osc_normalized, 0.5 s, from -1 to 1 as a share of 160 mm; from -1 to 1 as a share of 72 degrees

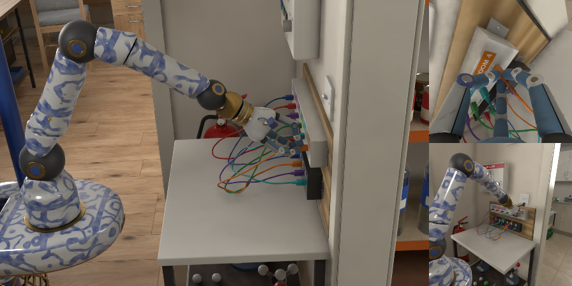R 701 15 1075, 81 1 -59, -59 -2 -81, 6, tips 0 -8 145, 9 7 146, -10 8 146. Base. Camera 553 -1216 1763, -4 88 -48, 100 1 -6

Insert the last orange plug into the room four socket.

[-0.006, 0.001, 0.004, 0.000, 0.000, 0.000, 0.60, 0.000, -0.090, 0.013, 0.100, 0.061, 0.024, -0.107, 0.057, 0.028, 0.000, 0.000, 0.000]
